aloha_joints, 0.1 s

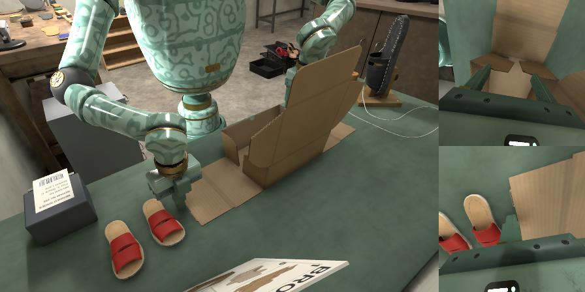R joints 41 40 -44 83 84 -107 60, 484 -319 12, 0 -2 -100, -3 100 -2, 0. L joints 78 27 -90 94 106 -101 10, 459 101 102, -4 0 -100, 100 2 -4, 85. Torso joints 347. Base. Camera 873 -436 502, -66 41 -63, 55 83 -5
[1.360, 0.465, -1.573, 1.636, 1.850, -1.755, 0.176, 0.77, 0.713, 0.697, -0.775, 1.455, 1.467, -1.868, 1.041, 0.00, 0.347, 0.000, 0.000, 0.000]

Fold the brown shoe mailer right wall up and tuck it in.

[1.345, 0.461, -1.573, 1.616, 1.845, -1.747, 0.154, 0.78, 0.721, 0.694, -0.776, 1.459, 1.483, -1.878, 1.049, 0.00, 0.346, 0.000, 0.000, 0.000]
